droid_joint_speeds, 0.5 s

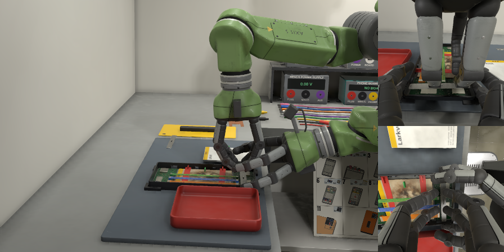R joints -24 -22 62 58 135 129 -23, 407 -51 47, -8 -2 -100, -100 0 8, 5, tips 18 -11 146, 18 10 147, -18 10 146, -18 -11 146. L joints -70 -23 21 79 84 79 -16, 403 -41 39, 94 0 -34, 0 -100 0, 97, tips 18 57 147, 18 -56 147, -18 -70 144, -18 65 145. Torso joints 767. Base. Camera 428 1026 379, 7 -97 -24, -100 -8 1

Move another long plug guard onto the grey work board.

[0.00, -0.04, 0.01, 0.02, 0.00, 0.01, -0.02, 0.96, 0.000, 0.000, 0.000, 0.000, 0.000, 0.000, 0.000, 0.000, 0.000, 0.000, 0.000, 0.000, 0.00, 0.00, 0.00, 0.00, 0.00, 0.00, 0.00, 0.23, 0.000, 0.000, 0.000, 0.000, 0.000, 0.000, 0.000, 0.000, 0.000, 0.000, 0.000, 0.000, 0.000, 0.000, 0.000, 0.000]
